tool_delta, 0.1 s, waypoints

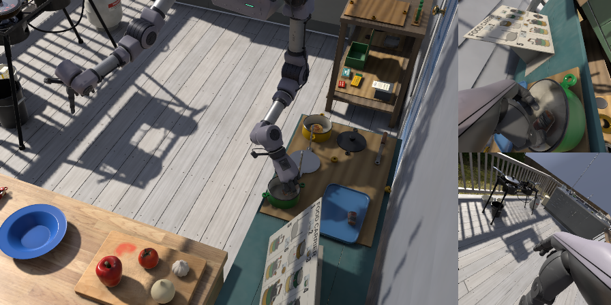R -584 1240 1502, -9 99 -9, -1 9 100, 96, tips 15 -12 123, 26 105 124, 5 106 125, -16 106 122, -40 102 103. L 233 1447 1252, 29 95 10, -33 0 94, 37, tips 15 -21 125, 23 -73 125, 5 -73 126, -11 -40 65, -27 -37 59. Base. Camera 1500, 0 71 70, 100 -1 0

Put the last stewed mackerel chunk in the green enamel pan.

R500500500 L459470462504508482507t500503500i500497500m500496500r500500500l500500500 B500499500
